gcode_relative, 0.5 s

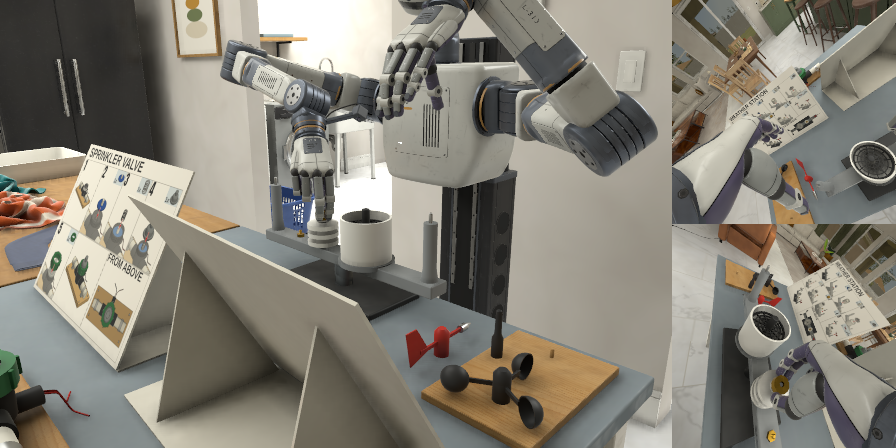R 481 59 142, 0 1 -100, 59 81 0, 25, tips 15 26 124, 24 65 125, 6 66 126, -10 40 66, -21 39 59. L 502 291 347, 0 0 -100, -100 0 0, 96, tips 15 12 123, 21 -106 124, 4 -106 125, -13 -107 122, -28 -104 102. Camera 1124 820 417, -63 -72 -29, -74 67 -3

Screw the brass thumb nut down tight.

T1 G91 G1 X0.5 Y0.0 Z-0.1 A-0.3 B0.0 C-50.6 S7.5
T1 M100 (thumb) 0.8 11.2 -2.3
T1 M100 (index) -1.0 -1.8 -1.0
T1 M100 (middle) 0.1 -4.8 -1.8
T1 M100 (ring) 0.0 0.4 -3.6
T1 M100 (little) 0.7 0.7 -3.4
